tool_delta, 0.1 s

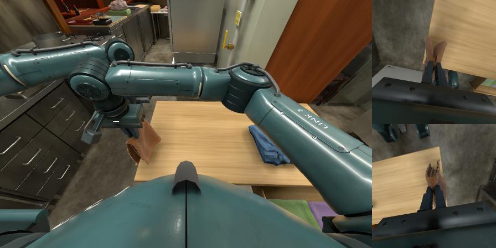R -171 329 241, 1 99 11, -100 1 0, 8. L -170 328 321, 0 99 -13, 100 0 0, 8. Base. Head 0 49. Camera 1345, 0 75 66, 100 0 0

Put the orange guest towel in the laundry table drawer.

R502499498500500500496 L498501499500501500496 B462492500
